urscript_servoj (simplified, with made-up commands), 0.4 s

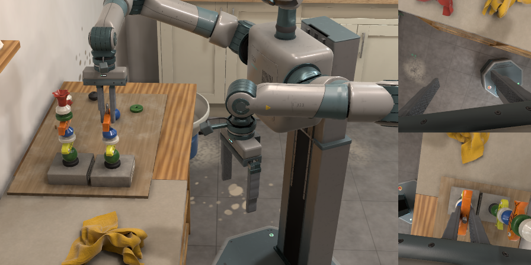R joints 113 26 -104 94 111 -78 -2, 631 -76 1096, 5 12 -99, 92 -40 0, 20. L joints -10 115 21 114 117 -88 30, 444 478 1148, 0 0 -100, 0 -100 0, 128. Torso joints 704. Base. Camera 968 1493 2018, -33 -79 -52, -92 38 0
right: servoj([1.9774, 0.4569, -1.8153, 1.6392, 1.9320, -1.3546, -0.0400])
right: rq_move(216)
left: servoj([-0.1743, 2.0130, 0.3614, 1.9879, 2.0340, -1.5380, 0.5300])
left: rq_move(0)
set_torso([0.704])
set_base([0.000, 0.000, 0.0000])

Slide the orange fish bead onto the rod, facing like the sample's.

right: servoj([1.9537, 0.4609, -1.8295, 1.6575, 1.9057, -1.3262, -0.0288])
right: rq_move(255)
left: servoj([-0.1729, 2.0135, 0.3619, 1.9874, 2.0352, -1.5393, 0.5298])
set_base([0.000, 0.000, 0.0003])
